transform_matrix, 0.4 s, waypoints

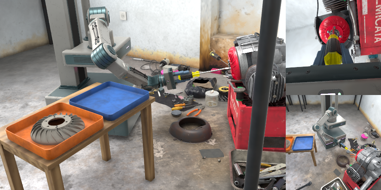R 563 -69 359, 97 14 19, 17 19 -97, 31. Base. Camera 745 -1589 952, -25 87 -42, 97 25 -6
matrix: 0.170 0.166 0.972 0.563 -0.972 0.192 0.137 -0.069 -0.164 -0.967 0.193 0.359; gripper: 0.031
base: 0.000 0.000 0.000

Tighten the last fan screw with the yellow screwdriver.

matrix: -0.049 0.225 0.973 0.566 -0.684 -0.718 0.132 -0.074 0.728 -0.659 0.189 0.356; gripper: 0.021
